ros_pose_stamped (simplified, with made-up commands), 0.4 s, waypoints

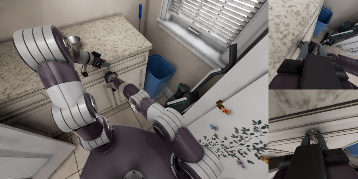R 527 392 50, 61 61 -51, 71 -71 0, 29. L 467 343 237, 62 -30 -72, -42 -91 1, 35. Camera 11 24 733, 53 15 -84, 28 -96 0
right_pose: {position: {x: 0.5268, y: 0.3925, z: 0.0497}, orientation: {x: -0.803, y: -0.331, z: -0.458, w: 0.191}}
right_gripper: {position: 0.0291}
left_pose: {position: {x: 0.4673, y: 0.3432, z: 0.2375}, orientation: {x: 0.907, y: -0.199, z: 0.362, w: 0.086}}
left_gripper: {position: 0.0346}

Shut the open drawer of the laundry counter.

right_pose: {position: {x: 0.5298, y: 0.3956, z: 0.0497}, orientation: {x: -0.803, y: -0.332, z: -0.457, w: 0.191}}
right_gripper: {position: 0.0187}
left_pose: {position: {x: 0.4660, y: 0.3414, z: 0.2385}, orientation: {x: 0.907, y: -0.199, z: 0.362, w: 0.086}}
